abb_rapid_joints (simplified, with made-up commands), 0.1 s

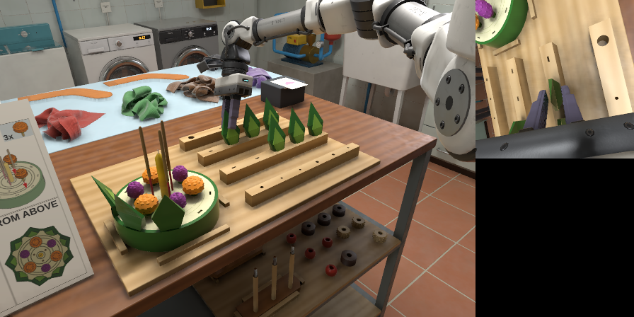R joints 42 99 -113 62 -44 87 106, 808 -67 927, -29 38 -88, 95 -1 -32, 23. Torso joints 679. Base. Camera 153 367 1273, 71 -50 -50, -59 -81 -3
MoveAbsJ [42.0,99.4,-112.5,62.4,-44.3,86.9,105.8], v10, fine, tool0;
g_MoveTo 23.1;
Set_torso [679.0];
Set_base [0.0,0.0,0.0];

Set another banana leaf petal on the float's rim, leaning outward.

g_MoveTo 0.1;
Set_base [0.1,0.1,0.0];
